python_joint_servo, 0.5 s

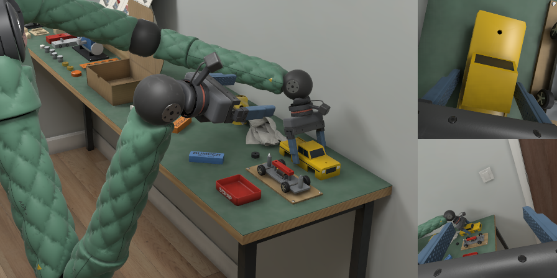R joints 8 16 45 144 -114 88 -3, 536 -465 442, 92 33 -20, 29 -93 -21, 110. L joints 62 22 -76 69 -103 65 -35, 921 0 26, 8 -36 -93, -98 -20 0, 86. Torso joints 824. Base. Camera 71 -1605 935, 29 85 -43, 95 -32 0
right.servo_j([0.134, 0.280, 0.784, 2.514, -1.987, 1.538, -0.055])
right.gripper.move(0.110)
left.servo_j([1.085, 0.378, -1.334, 1.212, -1.800, 1.138, -0.619])
left.gripper.move(0.086)
torso.move(0.824)
base.move(0.000, 0.000, 0.000)

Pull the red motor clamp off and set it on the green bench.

left.servo_j([1.098, 0.386, -1.330, 1.233, -1.795, 1.155, -0.606])
left.gripper.move(0.088)
